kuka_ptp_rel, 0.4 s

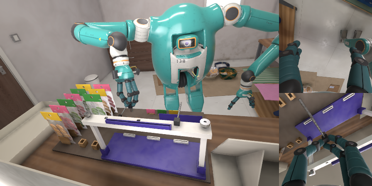R joints 78 93 -66 124 78 -67 6, 461 -323 987, 40 0 -92, 59 76 26, 1, tips 0 -11 144, 12 14 147, -12 0 144. L joints 26 75 -92 116 -161 42 -7, 116 364 588, 0 0 -100, -1 -100 0, 126, tips 0 75 145, 12 -74 147, -12 -74 147. Torso joints 474. Base. Camera 909 -218 1298, -85 -10 -52, -1 98 -18

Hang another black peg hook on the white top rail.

R: PTP_REL {A1 7.71, A2 -8.91, A3 2.71, A4 -12.65, A5 4.68, A6 -5.74, A7 -4.19}
R: GRIP(0.0)
R: SET_index({index_x 0.0, index_y -1.3, index_z -1.1})
R: SET_middle({middle_x 0.0, middle_y 1.0, middle_z 0.0})
L: PTP_REL {A1 0.00, A2 0.09, A3 0.07, A4 0.14, A5 -0.10, A6 0.05, A7 0.07}
